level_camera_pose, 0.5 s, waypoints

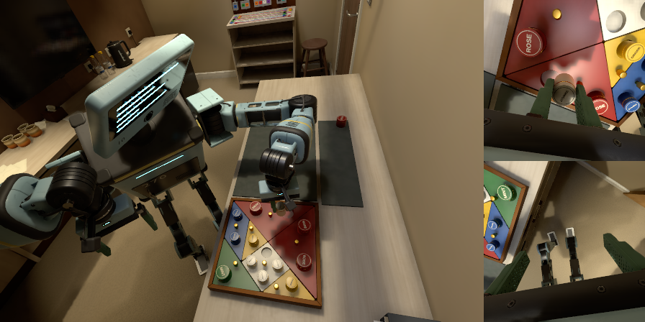R -369 494 271, 0 100 0, -87 0 -49, 110. L 12 654 418, 0 100 0, -100 0 -4, 31. Base. Camera 767, -12 70 70, 98 17 0
R408623318500600500413500451110 L503663355500600500400500496031 B500500500

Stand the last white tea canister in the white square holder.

L489667330500600500400500496022
